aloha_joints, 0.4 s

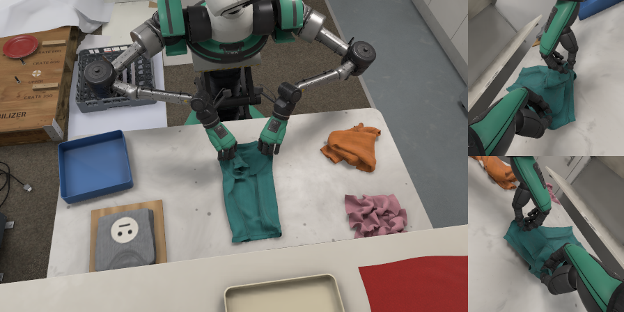R joints 95 57 -86 128 57 -61 43, 487 -79 43, 0 0 -100, 83 56 0, 1, tips 15 43 122, 18 59 126, 3 59 125, -13 52 122, -27 53 109. L joints 84 52 -74 125 58 -65 34, 492 61 42, -1 1 -100, -77 64 1, 0, tips 17 -45 121, 22 -60 125, 4 -58 125, -13 -54 122, -28 -56 110. Torso joints 121. Base. Camera 1155 -194 1093, -52 11 -85, 18 98 2
[1.469, 0.912, -1.283, 2.181, 1.010, -1.135, 0.590, 0.00, 0.017, -0.045, 0.121, 0.022, -0.060, 0.125, 0.004, -0.058, 0.125, -0.013, -0.054, 0.122, -0.028, -0.056, 0.110, 1.666, 0.997, -1.497, 2.237, 0.997, -1.060, 0.752, 0.01, 0.015, 0.043, 0.122, 0.018, 0.059, 0.126, 0.003, 0.059, 0.125, -0.013, 0.052, 0.122, -0.027, 0.053, 0.109, 0.121, 0.000, 0.000, 0.000]

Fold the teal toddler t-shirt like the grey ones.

[1.466, 0.918, -1.281, 2.197, 1.009, -1.140, 0.598, 0.00, 0.019, -0.068, 0.109, 0.020, -0.042, 0.118, 0.004, -0.050, 0.122, -0.013, -0.053, 0.122, -0.028, -0.055, 0.110, 1.662, 1.001, -1.496, 2.257, 0.990, -1.069, 0.766, 0.00, 0.019, 0.068, 0.109, 0.020, 0.039, 0.118, 0.004, 0.049, 0.121, -0.013, 0.051, 0.122, -0.027, 0.053, 0.109, 0.121, 0.000, 0.000, 0.000]
